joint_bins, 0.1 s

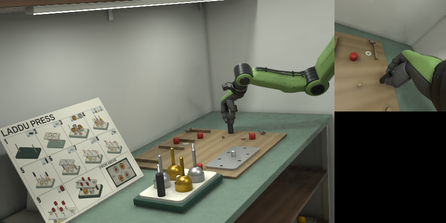R joints 15 36 93 -96 71, 486 -477 66, 0 0 -100, 23 -97 0, 14, tips 15 32 124, 24 61 126, 7 60 125, -10 40 65. Torso joints 779. Base. Camera 947 1341 521, -11 -97 -21, -99 13 -10

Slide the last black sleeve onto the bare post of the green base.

129 128 129 127 127 1 128 128 128 128 128 128 128 128 128 128 128 127 128 128 128 128
